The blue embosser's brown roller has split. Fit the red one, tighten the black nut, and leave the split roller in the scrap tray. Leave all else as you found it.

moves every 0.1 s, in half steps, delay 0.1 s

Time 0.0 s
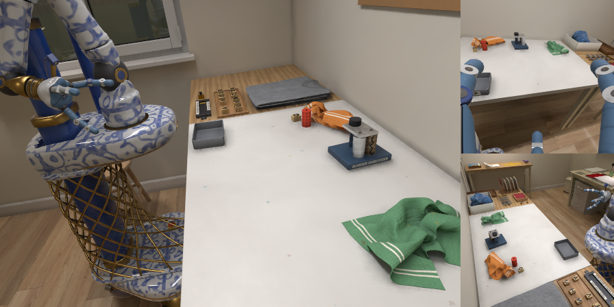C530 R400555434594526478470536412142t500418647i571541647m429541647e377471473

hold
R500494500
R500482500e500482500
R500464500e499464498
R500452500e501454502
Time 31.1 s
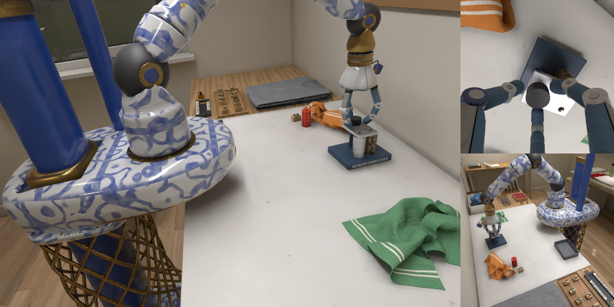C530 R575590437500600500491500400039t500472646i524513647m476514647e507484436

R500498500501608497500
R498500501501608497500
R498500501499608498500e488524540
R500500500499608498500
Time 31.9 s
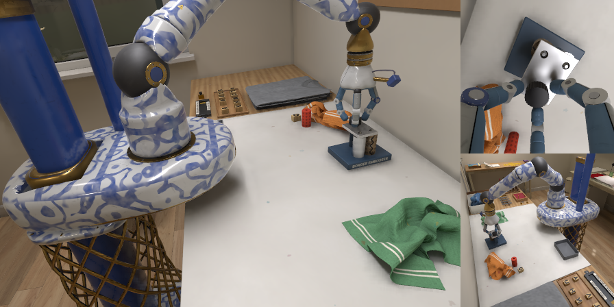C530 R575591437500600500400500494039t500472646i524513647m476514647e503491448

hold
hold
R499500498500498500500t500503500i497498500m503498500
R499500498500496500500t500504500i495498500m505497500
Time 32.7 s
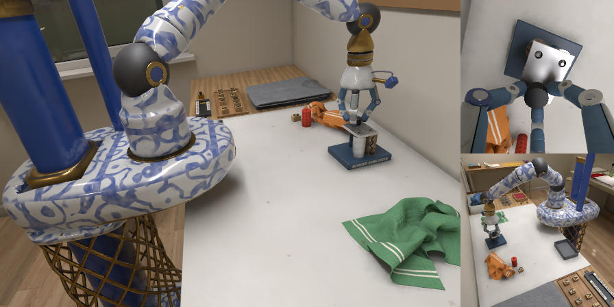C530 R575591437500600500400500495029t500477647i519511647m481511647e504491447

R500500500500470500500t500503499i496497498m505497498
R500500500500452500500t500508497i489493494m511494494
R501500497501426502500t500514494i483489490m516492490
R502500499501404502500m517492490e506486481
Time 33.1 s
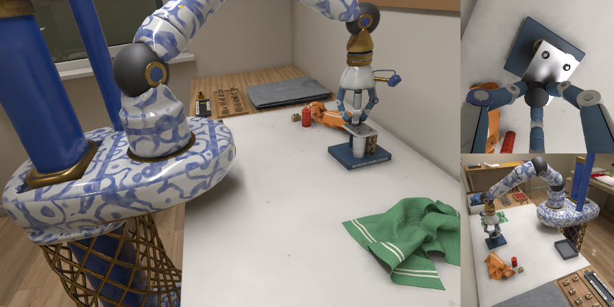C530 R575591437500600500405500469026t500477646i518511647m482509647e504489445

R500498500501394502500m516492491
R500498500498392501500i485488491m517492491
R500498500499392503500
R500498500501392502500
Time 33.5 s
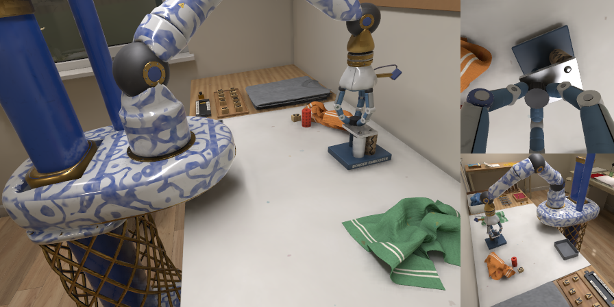C530 R575591437500600500454500411025t500478646i517511646m483510646e506485440

R500498500501392502500
R500498500501392502500
R500498500501392502500
R500498500501392502500
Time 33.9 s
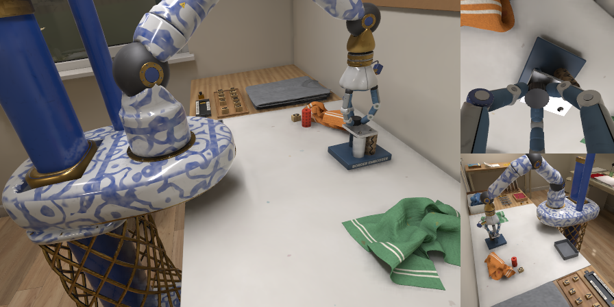C530 R575590437500600500530500405025t500478646i517511646m483510646e508482433

R498498501499394503500
R498498501499392503500
R498498501501392502500m517493491
R498498501501394502500
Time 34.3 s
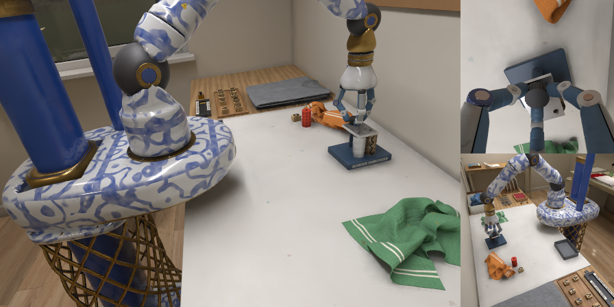C530 R575590437500600500589500454025t500479646i517511646m483510646e510480426

R498498501499394503500
R498498501499392503500
R498498501501392502500
R498498501501394502500i485487491
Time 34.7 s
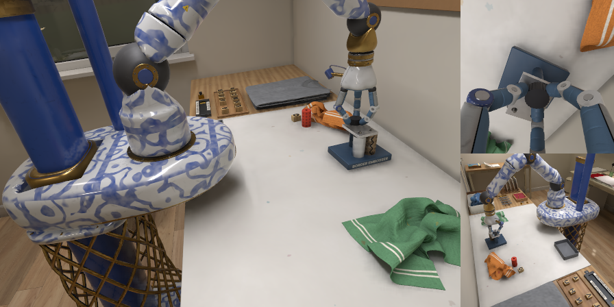C530 R575590437500600500595500531025t500479646i517511646m483510646e512480419

R498498501499392503500
R498498501499392503500e507502477
R497498499501392502500
R497498499501394502500
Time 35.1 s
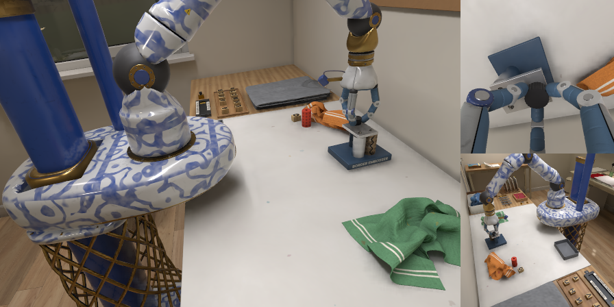C530 R575590437500600500545500589025t500478646i518511646m483510646e514480414

R497498499501392502500
R497498499500392500500
R497498499500392500500
R497498499499392503500
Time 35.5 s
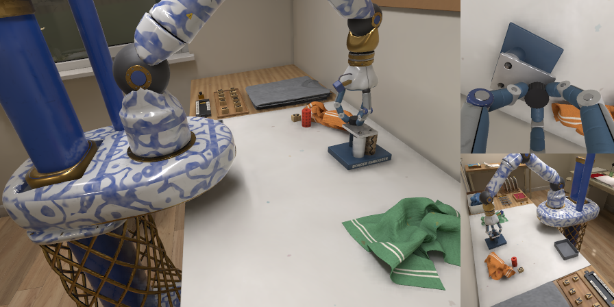C530 R575590437500600500468500595025t500478646i518511646m483510646e516481407

R497498499499394503500
R499496498500394500500
R499496498502392499500
R499498498501392502500
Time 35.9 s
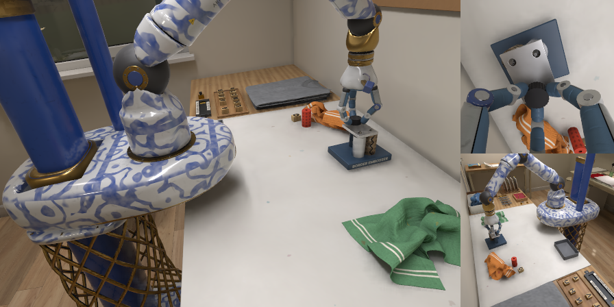C530 R575589437500600500411500545025t500478646i518510646m483510646e518483400

R500496500501392502500
R500496500500396500500
R500496500502414499500
R500496500502438499500
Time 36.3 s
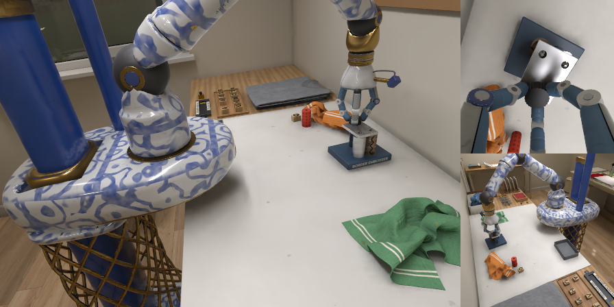C530 R575589436500600500404500471025t500478646i518510646m483510646e520486395

R500496500500466500500
hold
hold
R500500500500500500500
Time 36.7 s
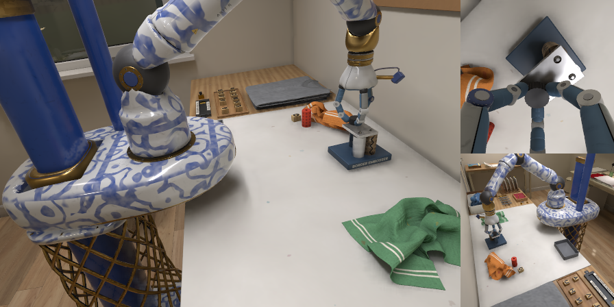C530 R575589436500600500413500451025t500478646i518510646m483510646e520486394

hold
R500498500
hold
R500500500
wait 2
Rm516493492
Rt500511496m515493493
R500498500t500505498i493494496m507497497
R501496502500502500500t500499500i500500501m500499500
R501496502501504502500i501500500m499500500
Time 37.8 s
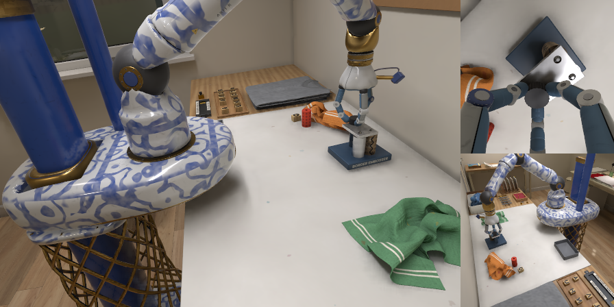C530 R575589436500600499413500451026t500478646i519511647m483511646e520486394

R500498500503504501500t500498500i501501500m499501500
R500500500502506499500t500498500i501501499m498501500
R500498500500508500500t500497499i502501499m497502499
R500498500500522500500t500497500i503501500
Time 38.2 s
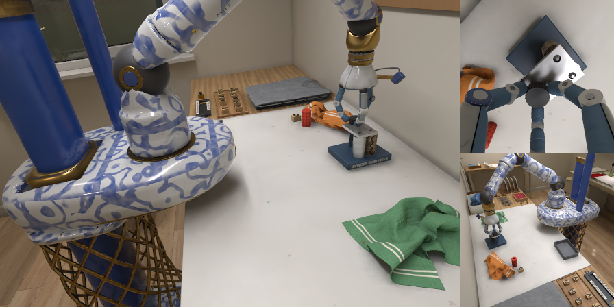C530 R575589437500600500411500455032t500475646i521512647m481512646e520486394

R500500500500540500500t500499500i502501500m498501500
R500500500500564500500t500499501i502501500m497502501
R500500500497586499500m497501501
R499500498497602499500
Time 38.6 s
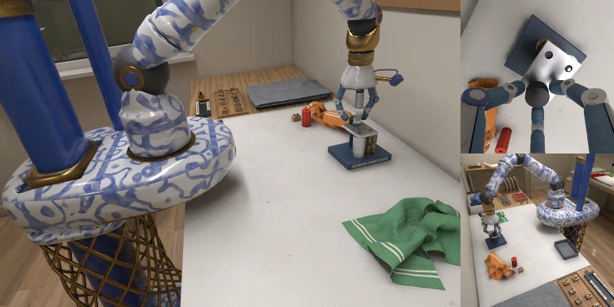C530 R575589437500600500401500489037t500473646i523513647m478513646e519484397

R500500500499608498500t500499500
R500498500500608500500m499500500
R500498500500606500500
R500500500499606498500
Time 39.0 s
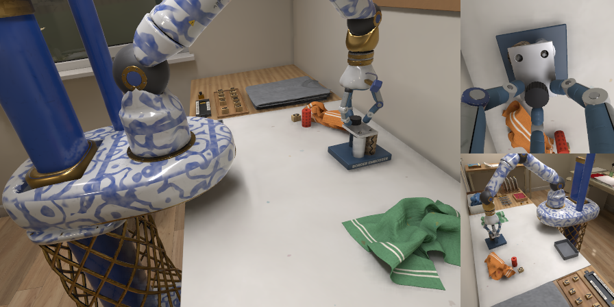C530 R575589437500600500422500562039t500472646i524514647m476514647e517482403

R500500500499606498500
R500500500500608500500
R499500498500608500500
R499500498499606498500
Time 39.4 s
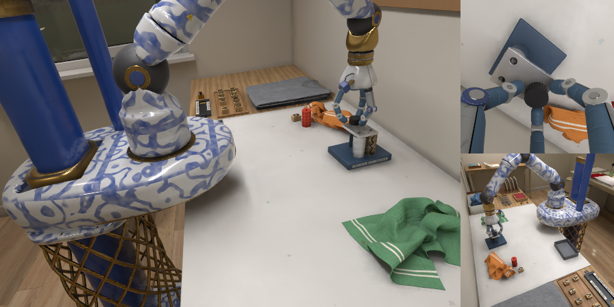C530 R575589437500600500488500599039t500472646i524514647m476514647e515480410

R500498500499606498500
R500498500500608500500
R500500500500608500500
R500500500499606498500
